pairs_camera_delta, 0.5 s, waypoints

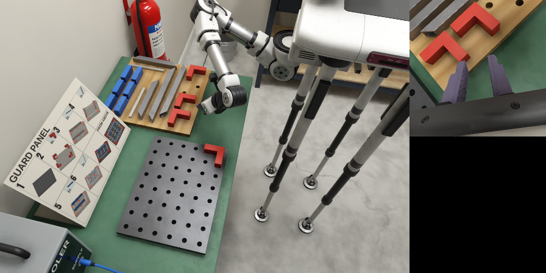R -7 -126 1168, -46 1 89, 74 -55 39, 29. Base. Camera 999, 0 -58 -82

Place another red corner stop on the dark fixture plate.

position x=-33 y=-104 z=+73 rotation rx=+1.1 ry=+19.3 rz=+27.8 | base forward=+0 left=+0 turn_left=+0.0
